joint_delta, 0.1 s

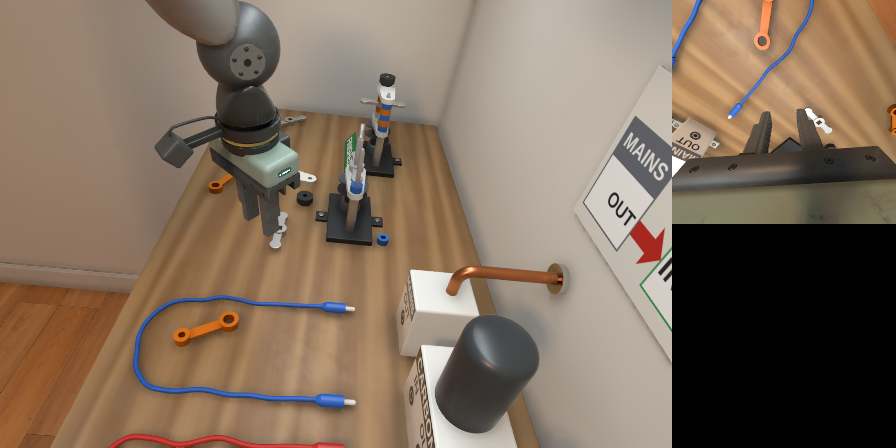R joints 1 33 -15 111 17 33 -25, 532 -108 133, 10 0 -100, 4 100 0, 30. Torso joints 585. Base. Camera 252 -438 493, 62 45 -64, 66 -75 10

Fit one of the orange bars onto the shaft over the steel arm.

R497509485570521455549500 B500500500
